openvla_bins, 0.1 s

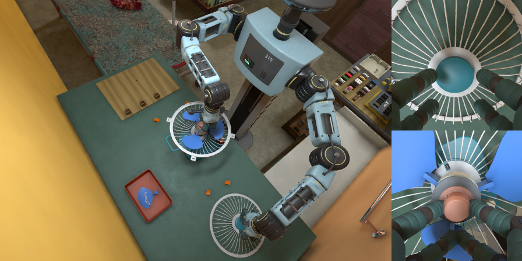R 45 -29 830, -11 43 90, -16 -90 41, 19, tips 18 -18 130, 19 18 131, -19 5 130, -19 -4 130. L 211 397 805, -11 43 89, -15 88 -45, 38, tips 19 27 131, 19 -27 131, -19 -27 131, -19 27 131. Base. Camera 971, 11 -43 -89

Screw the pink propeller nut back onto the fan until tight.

128 131 127 123 147 166 9 128 128 128 128 128 128 128 128 128 128 128 128 128 128 128 128 128 128 88 128 128 128 128 128 128 128 128 128 128 128 128 128 128 128
